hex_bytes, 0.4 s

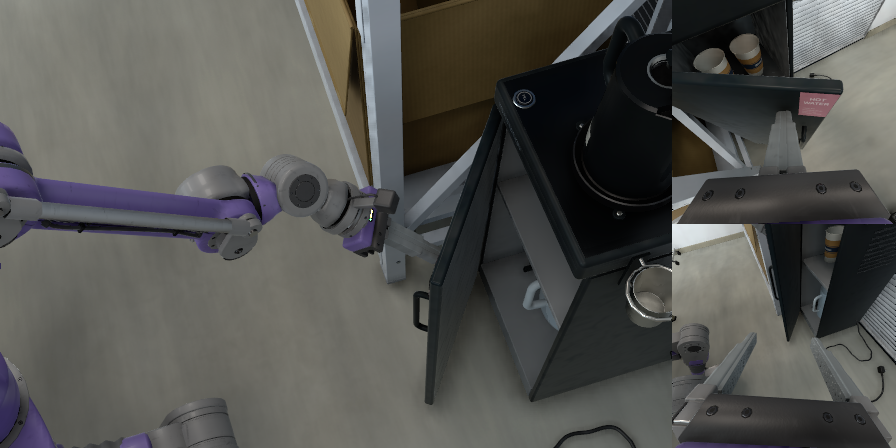R 69 1098 126, -3 58 82, 98 19 -9, 80. L 44 1085 488, 72 68 -11, -17 2 -99, 0. Camera 1660, -7 89 44, 100 8 0

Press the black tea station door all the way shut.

8008008008008008000009B88509DD8CB83774AFFF
